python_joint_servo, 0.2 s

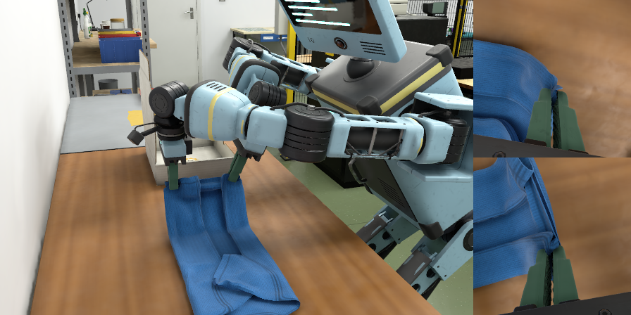R joints 145 1 -101 95 -91 85 -86, 498 51 122, 37 -10 -92, -4 -100 9, 5. L joints 131 8 -88 54 -82 93 -134, 646 55 121, 0 -9 -100, 0 -100 9, 5. Torso joints 312. Base. Camera 770 1057 561, -25 -90 -35, -96 27 0
right.servo_j([2.530, 0.025, -1.757, 1.662, -1.583, 1.483, -1.502])
right.gripper.move(0.005)
left.servo_j([2.281, 0.147, -1.538, 0.937, -1.438, 1.621, -2.339])
left.gripper.move(0.005)
torso.move(0.312)
base.move(0.000, 0.000, 0.000)

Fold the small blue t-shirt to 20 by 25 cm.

right.servo_j([2.531, 0.019, -1.758, 1.654, -1.579, 1.489, -1.508])
right.gripper.move(0.003)
left.servo_j([2.280, 0.150, -1.537, 0.939, -1.437, 1.620, -2.340])
left.gripper.move(0.001)
base.move(0.000, 0.018, 0.002)
